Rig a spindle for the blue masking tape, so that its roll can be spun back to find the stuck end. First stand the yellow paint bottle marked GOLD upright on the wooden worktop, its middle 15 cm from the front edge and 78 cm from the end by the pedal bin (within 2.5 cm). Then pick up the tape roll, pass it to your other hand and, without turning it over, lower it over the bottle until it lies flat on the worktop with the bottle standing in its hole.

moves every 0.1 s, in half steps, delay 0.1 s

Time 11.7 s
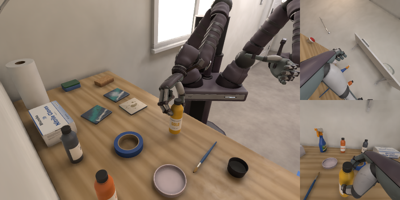C534 R526604382514583446412486456039t515513640i524568641m507567641r491537557l477536552e591525491 L603561399403483480479508597114t515548620i521367623m504367623r487366619l469366600e683520498

hold
hold
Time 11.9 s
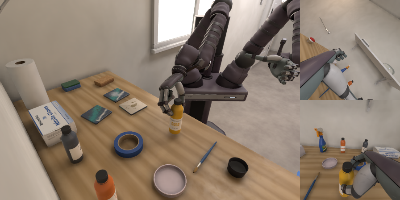C534 R526604382514583446412486456039t516513640i524568641m507566641r491537557l477536552e591525491 L603561399403483480479508597114t515548620i521367623m504367623r487366619l469366600e683520498

R496506503503500499500
R495516504505500498500
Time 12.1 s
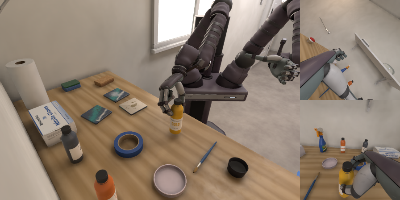C534 R526604382514583446412486456039t517513640i524568641m507566641r491537557l477536552e591525491 L603561399403483480479508597114t515548620i521367623m504367623r487366619l469366600e683520498

R494524503508500498500
R494524503508500498500
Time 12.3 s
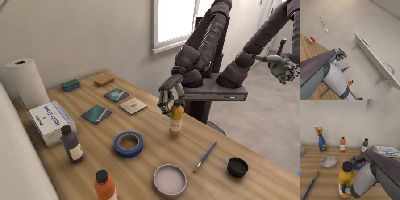C534 R526606382514584448412487455039t517513640i524568641m507566641r491537557l477536552e590525491 L603561399403483480479508597114t515548620i521367623m504367623r487366619l469366600e683520498

R496516503t502541488m499480492
hold
